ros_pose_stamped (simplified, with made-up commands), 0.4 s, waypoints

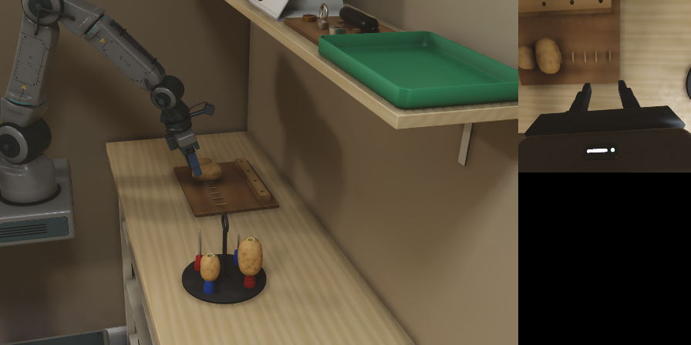R 489 -142 131, 30 3 -95, 8 -100 -1, 49. Camera 181 -1718 875, 27 86 -43, 96 -28 4
pose: {position: {x: 0.4892, y: -0.1420, z: 0.1310}, orientation: {x: -0.987, y: -0.037, z: -0.153, w: 0.009}}
gripper: {position: 0.0485}

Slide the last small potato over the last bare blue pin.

pose: {position: {x: 0.5071, y: 0.0215, z: 0.1147}, orientation: {x: -0.996, y: -0.019, z: -0.087, w: 0.003}}
